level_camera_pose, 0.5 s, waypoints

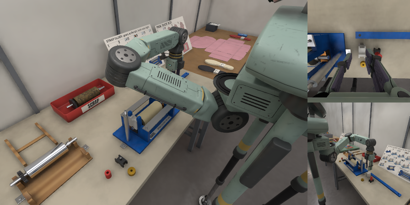R 111 480 732, -1 100 -2, 60 2 80, 38. Base. Camera 1385, 2 65 76, 100 -3 0
R528620433499600498560502580038 B500500500

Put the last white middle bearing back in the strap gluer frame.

R530623434500600500560500580038
